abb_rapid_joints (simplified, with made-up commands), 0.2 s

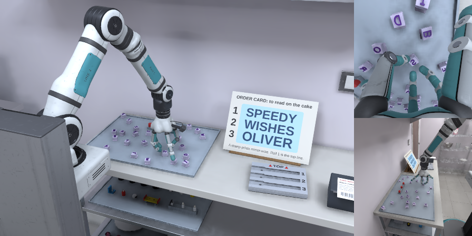R joints 18 33 114 0 33 -130, 514 -147 45, 0 0 -100, -38 93 0, 31, tips 0 -24 147, 113 -37 129, 14 19 146, -14 19 146, -113 -37 129. Torso joints 750. Base. Camera -716 -707 860, 83 34 -45, 37 -93 -2
MoveAbsJ [17.9,32.5,114.2,-0.1,33.4,-130.1], v10, fine, tool0;
g_MoveTo 31.1;
Set_thumb [0.0,-23.9,146.7];
Set_index [112.8,-36.9,129.2];
Set_middle [13.6,19.0,146.0];
Set_ring [-13.6,19.0,146.1];
Set_little [-112.8,-36.9,129.2];
Set_torso [749.9];
Set_base [0.0,0.0,0.0];

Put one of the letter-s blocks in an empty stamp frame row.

MoveAbsJ [17.9,34.0,114.2,-0.1,31.9,-130.1], v80, fine, tool0;
g_MoveTo 31.4;
Set_thumb [0.0,-24.7,147.0];
Set_index [112.4,-36.7,129.7];
Set_middle [13.7,19.3,146.2];
Set_ring [-13.7,19.3,146.2];
Set_little [-112.4,-36.7,129.7];
